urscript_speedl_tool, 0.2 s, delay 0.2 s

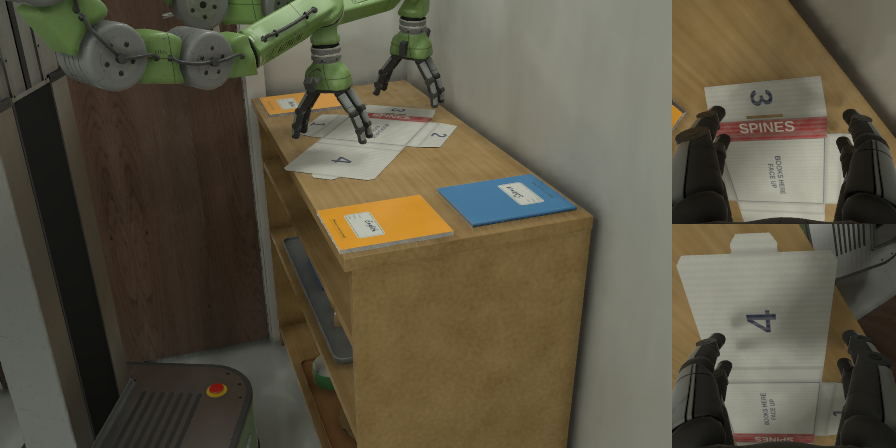R -33 496 1446, 2 100 -1, -92 2 40, 126, tips 18 -74 147, 18 74 147, -18 74 147, -18 -74 147. L 145 492 1684, -5 99 9, 86 9 -51, 126, tips 18 74 147, 18 -74 147, -18 -74 147, -18 74 147. Base. Camera 545, -2 44 90, 100 5 0

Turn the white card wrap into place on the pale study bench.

speedl(in_tool([-0.003, 0.002, 0.062, 0.00, 0.00, 0.00]), a=5) # right
rq_move(0) # right
set_thumb([0.000, 0.000, 0.000]) # right
set_index([0.000, 0.000, 0.000]) # right
set_middle([0.000, 0.000, 0.000]) # right
set_ring([0.000, 0.000, 0.000]) # right
speedl(in_tool([-0.004, 0.007, 0.067, 0.00, 0.00, 0.00]), a=5) # left
rq_move(0) # left
set_thumb([0.000, 0.000, 0.000]) # left
set_index([0.000, 0.000, 0.000]) # left
set_middle([0.000, 0.000, 0.000]) # left
set_ring([0.000, 0.000, 0.000]) # left
set_base([0.000, 0.000, 0.00])
